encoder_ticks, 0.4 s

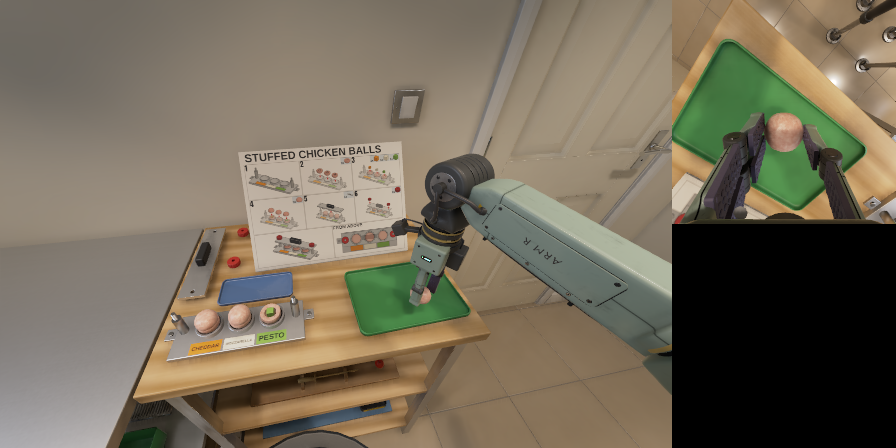R joints 103 104 -70 121 -68 99 -17, 521 -240 71, 0 0 -100, -64 77 0, 40. Torso joints 592. Base. Camera 242 -15 476, 79 -13 -60, -17 -99 0
3216,3227,1249,3425,1276,3177,1852,40,592,0,0,2048

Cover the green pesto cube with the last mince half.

3173,3291,1318,3432,1368,3187,1797,39,592,0,0,2048
